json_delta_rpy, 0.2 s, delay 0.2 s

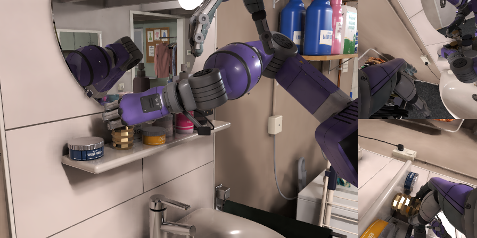R 608 -285 1273, 49 -80 -35, 86 52 0, 41, tips 15 10 125, 21 66 125, 4 66 125, -13 63 122. L 418 -41 1436, 0 0 -100, -100 0 0, 96, tips 15 12 123, 21 -106 124, 4 -106 125, -13 -107 122. Camera 574 512 1436, -12 -97 -20, -99 13 -1

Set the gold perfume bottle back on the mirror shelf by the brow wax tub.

{"right": {"position": {"x": 0.1, "y": -0.3, "z": 12.9}, "grip": 0.26, "thumb": {"thumb_x": 0.1, "thumb_y": 2.5, "thumb_z": 0.0}, "index": {"index_x": -0.8, "index_y": -2.3, "index_z": -0.2}, "middle": {"middle_x": -0.1, "middle_y": -3.0, "middle_z": -0.7}, "ring": {"ring_x": -0.1, "ring_y": 1.0, "ring_z": -0.3}}}
